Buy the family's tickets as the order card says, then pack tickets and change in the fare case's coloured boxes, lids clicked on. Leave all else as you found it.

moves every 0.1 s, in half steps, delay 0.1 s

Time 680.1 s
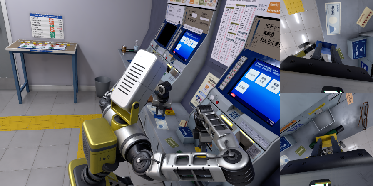C526 R593654421521598498494500400029e582600350 L551662506504598520598500481029e498618545

hold
hold
B499500501
B494500507
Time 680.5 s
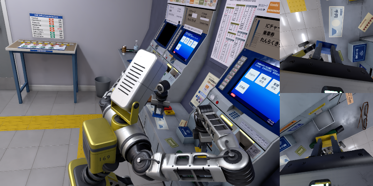C526 R594654421521598498494500400029e583600350 L549662508503598520599500485029e496618546

B486500518
B476499531
R498498500 L496498501 B467499543
R498498500 B459498554
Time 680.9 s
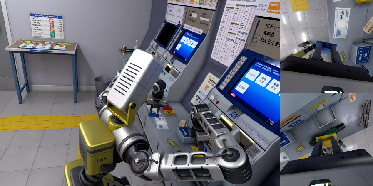C526 R589654424521598499499500400029e581600352 L540662508502598520600500490029e485618544

B452497563
R498500500 L498500500500498500500 B447497570
R498500500 B444496574
B443496575
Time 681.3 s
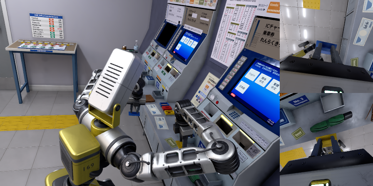C526 R569654432521598503517500402029e575600360 L506662506498598520600500509029e445618531

B443496575
B445496572
B449497567
R502500500 B455497560
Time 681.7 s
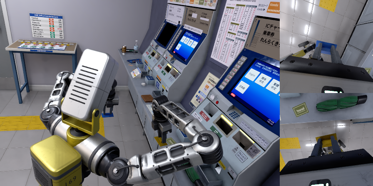C526 R544654437520598508539499408029e566600368 L466662494494598519595500532029e401618505

B462498551
B470499540
R502500500500500502500 L502500502 B479500527
B489500514
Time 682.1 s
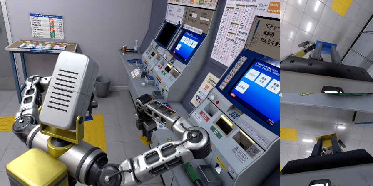C526 R528654436518598511552500415029e559600372 L442662482491598518589500545029e374618481

R504502499 L504500501 B499500507
B509500511
B518500522
R498500502 B527501535
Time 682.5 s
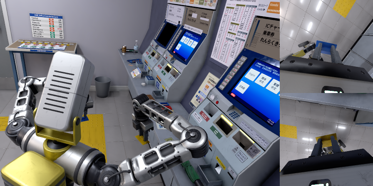C526 R524654437517598512556500417029e559600375 L436661479490598518587500549029e370618477

R498500502 B536502546
L498502500 B543502556
B549502564
L498500500 B553503570
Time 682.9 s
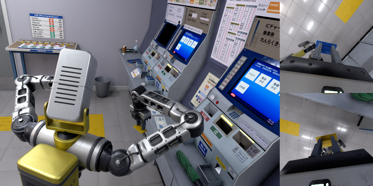C526 R521654458515598513565500424029e563600404 L429661490488598517581500559029e363618481

R498500502 B557504574
B559505577
B559505577
B558504575
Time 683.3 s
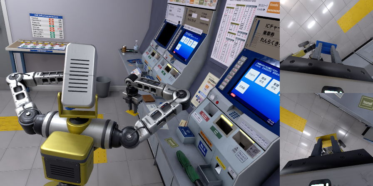C526 R509654496512598516580500440029e561600454 L412662507485598514566500575029e349618484

B555503572
B551503567
R500500498 B546503559
B539502550
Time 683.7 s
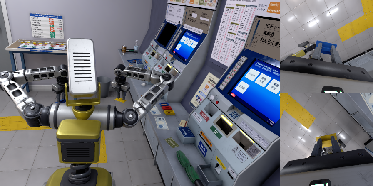C526 R488654532508598518591500459029e549600502 L391662521482598510548500588029e335618485

B531501541
B522501530
L502500500 B513501517
R504498499
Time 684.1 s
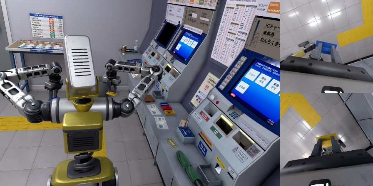C526 R470654552506598519596500473029e537600528 L376662528481598507535500594029e327618484

L502498500 B502500495
L502498500 B504499486
B508499479
R500502500 L500500502500502500500 B511500471
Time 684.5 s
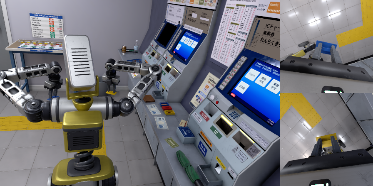C526 R470653555505598520596500473029e537600529 L376661530481598507535500594029e327618487

L500500502 B514500463
B517499456
R502500502 B519499450
R502500500 B521499444
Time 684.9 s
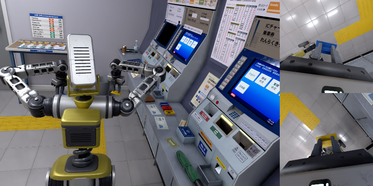C526 R478654557507598519593500464029e544600524 L382662541482598509544500590029e330618505

B523499438
L502500500 B525498432
B527498427
R502500500 B528498424
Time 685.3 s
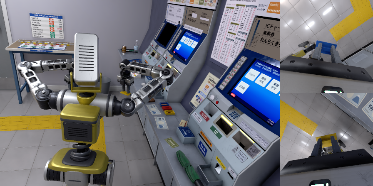C526 R494654559510598518586500448029e554601515 L397662560483598512559500581029e341618535

B529498422
B529498420
B530498418
B530498417
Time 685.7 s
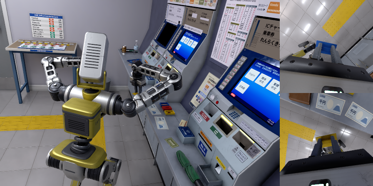C526 R519654556515598514569500428029e564601500 L426662583487598516578500563029e362618570

B531498417
B530497418
B529497420
B528498423
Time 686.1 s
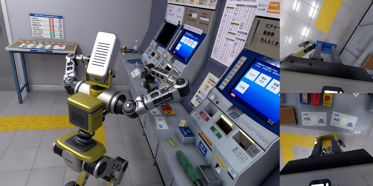C526 R539654549517598511552500414029e571601482 L454662596491598518590500544029e392618601

L500500500 B527499427
B526499431
B524498436
R500500500 B522498441
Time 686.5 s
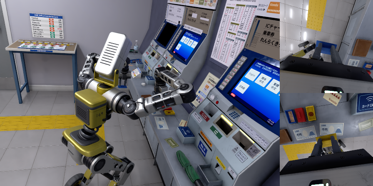C526 R557654538519598506531500405029e573601465 L485662603495598520597500522029e425618621

B519499447
B517500453
B514500460
B512499468
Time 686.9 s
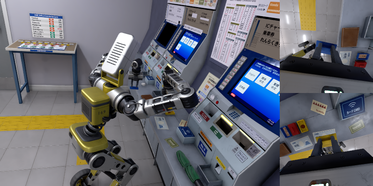C526 R570654525520598503512500401029e572601453 L511662602499598521600500503029e452618631

L498498500 B509499476
R500500502 B506500484
L498500500 B503501492
R498500502
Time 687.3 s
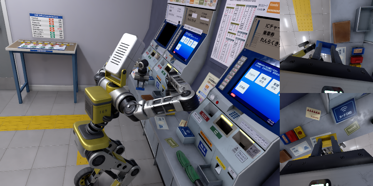C526 R574654519520598501504500400029e571601447 L522662601501598521600500495029e465618634

hold
hold
hold
R500502502500508500500 L520504498500498500500
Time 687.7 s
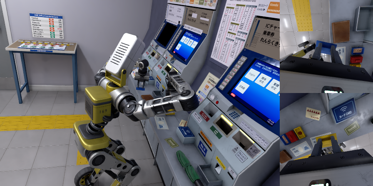C526 R574654519520598501504500400029e571600447 L522662601501598521600500495029e465618634

R500502502500516500500 L544508497500494500500
R503506504500526500500 L574516494500488500500
R503506504500534500500 L596520492500486500500
R503508504500536500500 L608522489500486500500
